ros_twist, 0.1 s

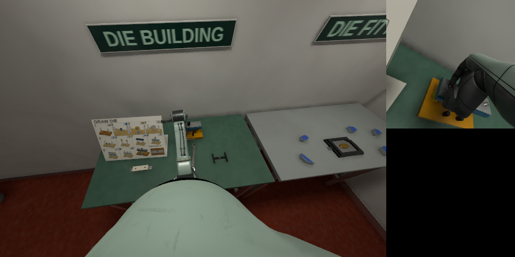R 708 26 113, 1 1 -100, 99 -13 0, 4, tips 23 39 129, 24 71 131, 8 53 86, -14 50 77. Base. Head -6 52. Camera 105 -8 846, 61 -6 -79, -10 -99 0

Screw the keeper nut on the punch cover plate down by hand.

twist: {linear: {x: 0.000, y: 0.000, z: 0.000}, angular: {x: 0.00, y: 0.00, z: 0.00}}
gripper: {position: 0.009}
thumb: {thumb_x: -0.012, thumb_y: -0.005, thumb_z: -0.004}
index: {index_x: 0.006, index_y: 0.011, index_z: -0.004}
middle: {middle_x: 0.000, middle_y: 0.000, middle_z: 0.000}
ring: {ring_x: 0.000, ring_y: 0.000, ring_z: 0.000}
cmd_vel: {linear: {x: 0.000, y: 0.000}, angular: {z: 0.00}}
head: {pan: 0.00, tilt: 0.00}
